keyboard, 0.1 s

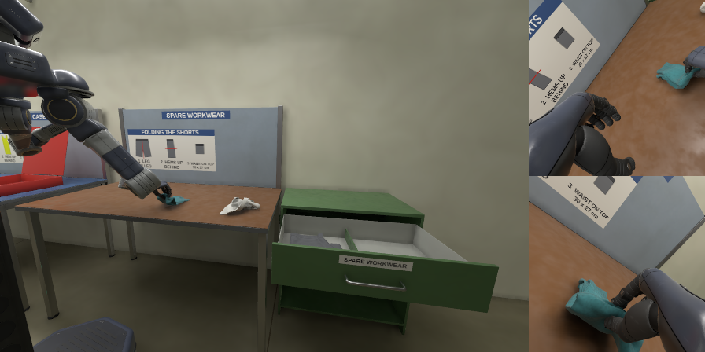R -572 329 1106, 23 86 45, 38 -50 77, 4, tips 16 33 125, 22 52 126, 9 53 127, -13 47 121, -28 49 109. L -856 107 1111, 0 100 0, -60 0 -80, 58, tips 15 -10 124, 21 -83 125, 4 -83 125, -13 -83 122, -28 -86 110. Base. Camera 1199, 0 18 98, 100 -1 0

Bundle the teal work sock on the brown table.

R> a2 f4 s4 i1 x4
